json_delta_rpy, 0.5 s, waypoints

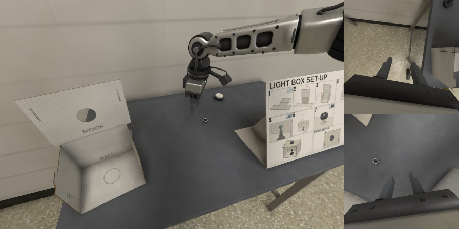R 493 -222 156, 0 0 -100, -78 62 0, 40. L 414 389 187, 26 -4 -97, -15 -99 0, 50. Base. Head -17 40. Camera 122 -25 466, 73 -22 -64, -29 -96 0

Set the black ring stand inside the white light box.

{"right": {"position": {"x": -0.1, "y": 0.3, "z": 0.2}, "rotation": {"roll": 0.1, "pitch": -0.2, "yaw": 0.9}}, "left": {"position": {"x": 0.0, "y": -0.2, "z": 0.1}}, "base": {"forward": 0.0, "left": 0.0, "turn_left": -6.5}}
